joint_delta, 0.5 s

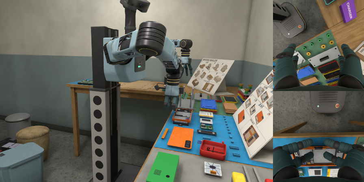R joints 106 44 -118 133 87 -70 -2, 323 -122 32, 0 0 -100, 1 100 0, 22, tips 19 -19 109, 19 19 109, -19 19 109, -19 -19 109. L joints 33 107 -26 130 106 -87 -89, 331 370 154, 0 0 -100, 50 87 0, 112, tips 19 66 131, 19 -66 131, -19 -66 131, -19 66 131. Torso joints 626. Base. Camera 448 -1014 321, -32 92 -21, 94 33 1

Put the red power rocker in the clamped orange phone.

R513581487437519483369494t500501499i500496499m500497499r500503499 L500499501500500499501500i500500500m500500500r500500500 B500500500
